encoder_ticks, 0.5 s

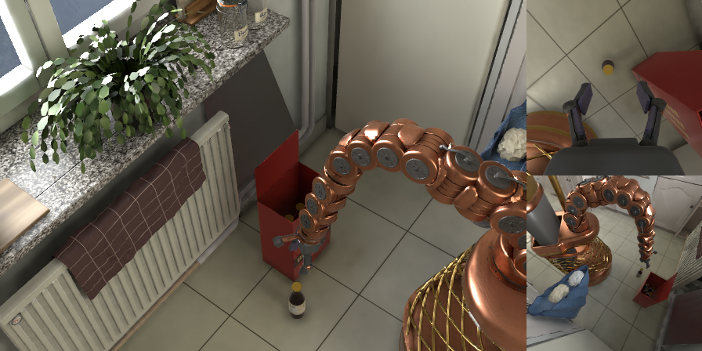R joints 17 24 11 23 22 2 104, 572 -232 310, 25 0 -97, 27 -96 7, 73. Torso joints 283. Camera 643 771 1930, 1 -64 -77, -100 5 -5
2243,2318,2171,2309,2295,2066,3234,73,283

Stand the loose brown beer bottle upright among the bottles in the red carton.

2111,2345,2298,2279,2493,2090,2967,73,283
